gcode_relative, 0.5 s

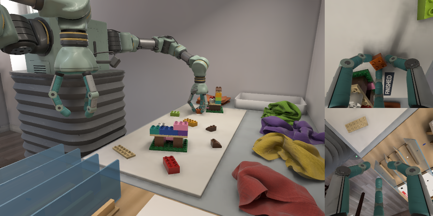R 352 -259 191, 0 0 -100, 33 -94 0, 47, tips 0 -31 147, 27 16 147, -27 16 147. L 421 483 32, 0 1 -100, -87 -49 -1, 37, tips 0 25 146, 23 -13 146, -23 -13 146. Base. Camera 758 -608 317, -45 86 -24, 89 46 0

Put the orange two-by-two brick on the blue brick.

T1 G91 G1 X0.0 Y0.0 Z0.0 A0.0 B0.0 C0.0 S46.4
T2 G91 G1 X0.0 Y0.0 Z0.0 A0.0 B0.0 C0.0 S14.3
T2 M100 (thumb) 0.0 -14.2 -7.2
T2 M100 (index) -22.0 12.7 -11.1
T2 M100 (middle) 22.1 12.6 -11.2
